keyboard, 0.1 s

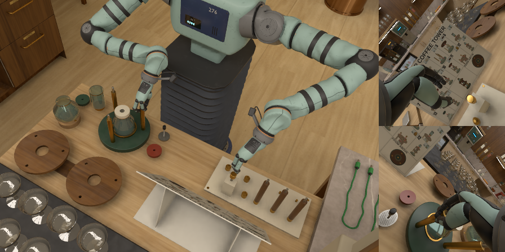R -96 966 819, 0 100 0, -55 0 -84, 0, tips 10 33 103, 18 37 100, -1 54 106. L 234 884 542, 0 100 0, 69 0 73, 30, tips 10 -18 104, 17 -61 106, 3 -61 105. Base. Camera 1115, 6 79 61, 100 -8 0

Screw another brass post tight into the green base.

R> q1 thumb -3 -9 6 index 0 2 2 middle -2 6 3
